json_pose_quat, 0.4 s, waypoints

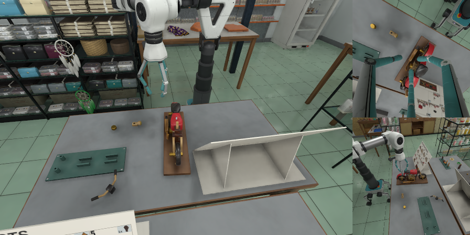R 591 -411 1025, 1 1 -100, 8 100 1, 47, tips 0 -36 200, 23 13 199, -23 13 200. Base. Camera 1154 -423 1411, -71 11 -69, 15 99 0
{"arm": {"position": [0.591, -0.411, 1.025], "rotation": [0.004, 0.042, 0.999, 0.004], "gripper": 0.047, "thumb": [0.000, -0.036, 0.200], "index": [0.023, 0.013, 0.199], "middle": [-0.023, 0.013, 0.200]}, "base": [0.000, 0.000, 0.000]}

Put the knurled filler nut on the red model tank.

{"arm": {"position": [0.518, -0.523, 1.014], "rotation": [0.000, 0.032, 0.999, 0.001], "gripper": 0.039, "thumb": [0.000, -0.028, 0.200], "index": [0.022, 0.013, 0.200], "middle": [-0.022, 0.013, 0.200]}}
